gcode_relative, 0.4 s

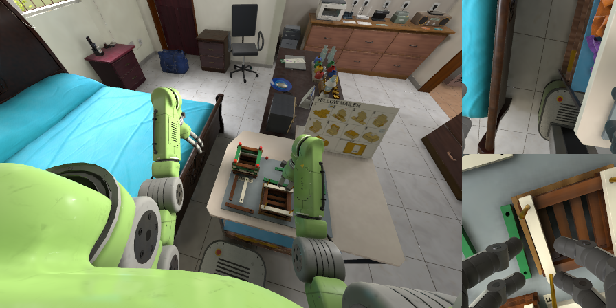R 464 -134 134, 1 0 -100, -97 25 -1, 27, tips 19 -22 147, 18 22 147, -18 22 147, -18 -22 147. L 471 347 214, 0 0 -100, 18 -98 0, 126, tips 18 74 147, 18 -74 147, -18 -74 147, -18 74 147. Base. Camera 103 21 779, 56 16 -81, 27 -96 0

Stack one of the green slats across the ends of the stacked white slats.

T1 G91 G1 X-17.3 Y-39.0 Z17.2 A0.0 B0.0 C-16.7 S27.6
